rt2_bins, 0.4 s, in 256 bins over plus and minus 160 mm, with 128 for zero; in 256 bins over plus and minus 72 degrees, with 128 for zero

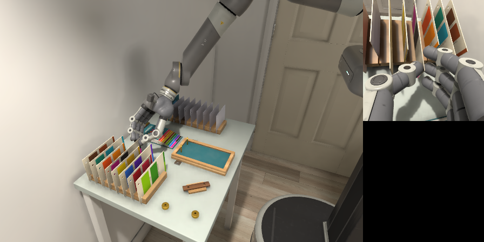R 767 288 98, 30 66 -68, 95 -25 17, 0, tips 0 -12 176, 30 8 178, 0 10 178, -30 8 178. Base. Camera 369 869 599, 32 -79 -53, -93 -37 -1

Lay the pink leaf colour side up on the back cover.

0 127 128 135 128 128 128 255 128 140 122 128 121 125 128 119 124 128 121 125 128 128 128
